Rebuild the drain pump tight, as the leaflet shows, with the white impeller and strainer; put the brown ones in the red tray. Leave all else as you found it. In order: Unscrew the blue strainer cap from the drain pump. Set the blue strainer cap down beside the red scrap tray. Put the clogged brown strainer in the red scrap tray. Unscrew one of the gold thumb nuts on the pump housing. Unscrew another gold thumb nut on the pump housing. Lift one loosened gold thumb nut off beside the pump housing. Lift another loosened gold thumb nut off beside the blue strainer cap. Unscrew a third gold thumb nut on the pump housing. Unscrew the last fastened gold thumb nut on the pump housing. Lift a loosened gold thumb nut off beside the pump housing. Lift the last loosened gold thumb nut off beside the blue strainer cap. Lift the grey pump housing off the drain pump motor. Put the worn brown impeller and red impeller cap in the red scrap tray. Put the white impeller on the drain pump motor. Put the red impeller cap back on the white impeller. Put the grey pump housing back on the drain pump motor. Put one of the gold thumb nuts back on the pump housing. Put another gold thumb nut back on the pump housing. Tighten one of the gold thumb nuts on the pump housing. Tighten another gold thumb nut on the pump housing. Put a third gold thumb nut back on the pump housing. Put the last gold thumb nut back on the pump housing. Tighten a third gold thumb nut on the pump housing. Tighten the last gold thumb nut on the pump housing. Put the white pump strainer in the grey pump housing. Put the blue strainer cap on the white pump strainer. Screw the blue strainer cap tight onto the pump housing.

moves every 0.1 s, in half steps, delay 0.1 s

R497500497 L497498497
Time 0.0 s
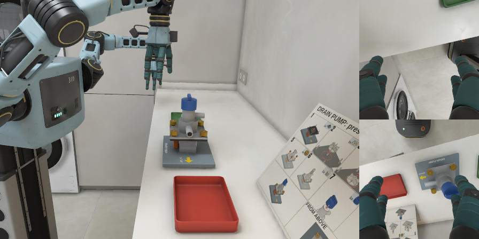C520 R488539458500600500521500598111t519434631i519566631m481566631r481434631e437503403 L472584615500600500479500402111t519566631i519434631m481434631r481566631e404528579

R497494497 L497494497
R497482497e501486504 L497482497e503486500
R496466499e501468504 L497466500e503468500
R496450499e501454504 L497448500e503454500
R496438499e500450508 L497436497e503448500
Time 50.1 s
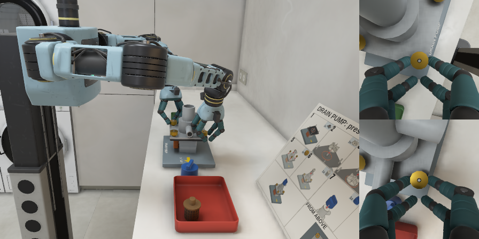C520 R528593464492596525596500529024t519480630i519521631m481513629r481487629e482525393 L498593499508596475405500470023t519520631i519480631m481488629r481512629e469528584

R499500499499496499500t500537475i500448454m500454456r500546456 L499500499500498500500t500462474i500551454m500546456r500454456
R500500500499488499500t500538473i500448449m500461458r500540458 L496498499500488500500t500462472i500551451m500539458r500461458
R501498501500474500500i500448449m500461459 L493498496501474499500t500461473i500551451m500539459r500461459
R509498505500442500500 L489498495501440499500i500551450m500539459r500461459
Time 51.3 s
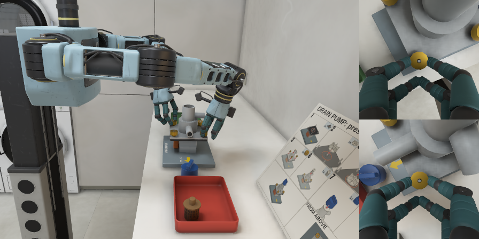C520 R531593467476597511540499592018t518484629i519518630m481504626r481496626e487528410 L495593496524597490461501408018t518517629i519483630m481496626r481504626e474529577

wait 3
R496496501
hold
hold
Rt501530483i500454465m500467471r500533471 Lt500469482i500545465m500533471r500467471
Rt500511495i500481492m500487492r500513492 Lt500489495i500519492m500513492r500487492
Rt500499500i500501500m500501500r500499500 Lt500501500i500499500m500499500r500501500
Rt500498500i500502500m500502500r500498500 Lt500502500i500498500m500498500r500502500
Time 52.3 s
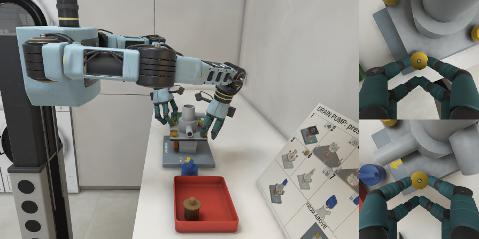C520 R531593467477597511540499592020t518483629i519519630m481505626r481495626e487528410 L495593496524597491461501408020t518518629i519482630m481495626r481505626e475529576

hold
hold
hold
R503500497 L493500504
R508500494500502500500 L487500507500506500500t500499500
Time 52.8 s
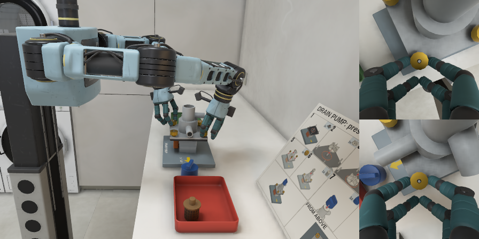C520 R531593467476597511540500592024t518480629i519521631m481507626r481493626e487528410 L495593496524597491461500408024t518520629i519480630m481493626r481507626e475529577

R514498486500518500500t500502500 L485500519500534500500
R512498479500534500500 L488500530500560500500t501498500i500501500
R502498472500532500500 L498498534500554500500
R487498476m500508502r500492502 L512498525500532500500i500500501m500492503r500508503
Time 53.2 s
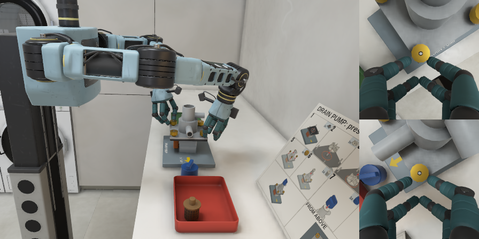C520 R533593464478597513551500586023t518482629i519521630m481507626r481493626e487528409 L493593500521597486442500419022t519519629i519480630m481493626r481507626e471529581

R462498496t500498501m500511503r500489503 L534498494t500501501i500499501m500489504r500511504e508490491
R445500522i500500501m500511504r500489504 L547498465t500502502m500489504r500511504e530496463
R461500543500500500500 L532498447t500501501i500499500r500507502e539498451
R499502544i500491499 L501502450t501494499e532502456
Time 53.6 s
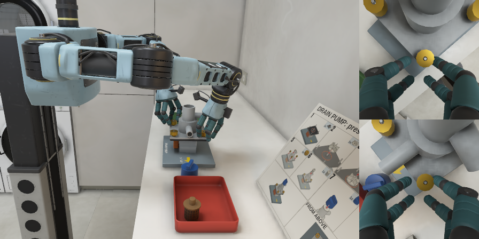C520 R527592466479597514555499584031t518481630i519528632m481517629r481483629e486528403 L498593499519597483434500425031t518527632i519480631m481483630r481517630e470528582

R540500519t501499501 L463502484t500494499
R555498486i500498499m500502500r500498500 L444500524499498499500t500498499m500498500r500502500
R532498458t500502500 L464498549t500500501
R496498455t499507499i500501500 L498498548t500501500i500507499
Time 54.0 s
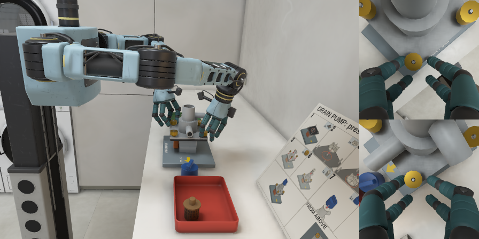C520 R533593467478596515555500584030t519474632i519520631m481520630r481480630e487528409 L494593497520597484435501424031t519520631i519473632m481480631r481520630e473528579

R457498481t500505499 L537498513
R441498512t500501500m500501501r500499501 L553498474i500502500r500501501
R461500540e503492511 L530498449
R498502545t500499500i500492499 L498500451t501493499m500499500
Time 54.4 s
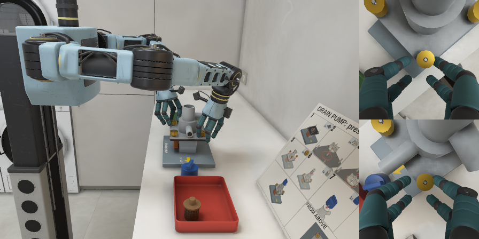C520 R527592466479597515555499583032t519480631i519528632m481521631r481479631e486528403 L498593498519597483435500424032t518528632i519479631m481480631r481521631e470528582

R540500519 L460500487t501494499i500499500e505498491
R555498486i500498500 L444500526t500499500e479496527
R532496458 L464498549e467492543
R496498455t499507499 L499498547i500507499
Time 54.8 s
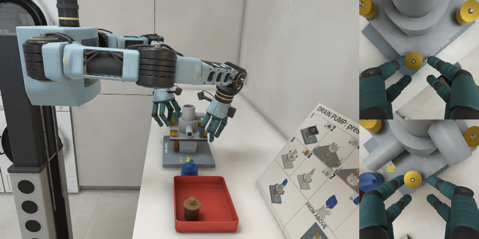C520 R533593467478597514555500584032t519473632i519521631m481521631r481479631e487528409 L493593497520597484435501424032t519521631i519473632m481479631r481521631e472528580

R459498480t500505499 L538498512
R441500512t500501500 L553500474i500502500
R461500540 L529500450
R498500545i500492498 L496500452
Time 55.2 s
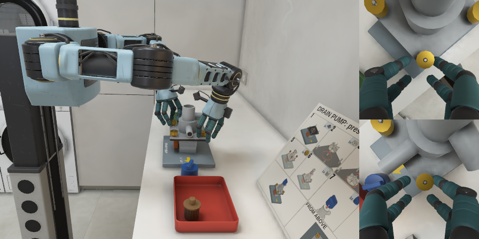C520 R527592466479597515555499583032t519479631i519528632m481521631r481479631e486528403 L498593498520597483435500424032t518527632i519479631m481479631r481521631e470528582

R539500518 L460500487t501494499
R553498485i500498499 L445498525t500498500
R532498458e500498500 L464498549t500499500e477500530
R498498453t499507499i500501501 L499498547t500501500i500507498e468496539
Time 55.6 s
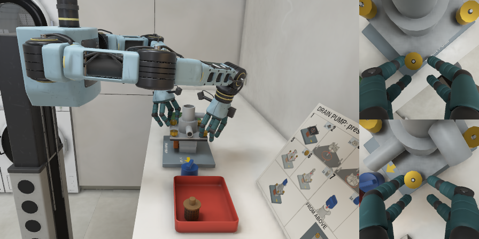C520 R533593467478596514555500584031t519473632i519521631m481521631r481479631e487529409 L493593497520597484435501424031t519521631i519473632m481479631r481521631e472528580

R459498480t500505499 L538500512e496496507
R441498512t500501500 L552500475i500502500e523500470
R460500542 L530500451e536500454
R498502545i500492498 L498500453t501494499i500499500
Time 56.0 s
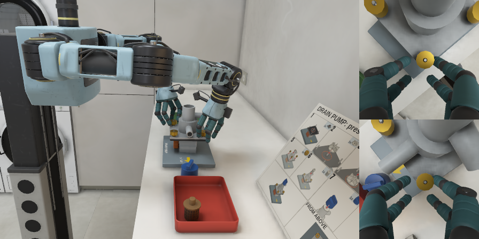C520 R527592465479597515555499583033t519479631i519528633m481521631r481479631e486526403 L498593498520597483435500424032t518527632i519479631m481479631r481521631e470528582

R539500521 L460500487t500494499
R553498485i500498499 L444498524t500498500
R532496458 L464498549t499500500i500501500
R498498453t499507498 L499500547t500501500i500507499
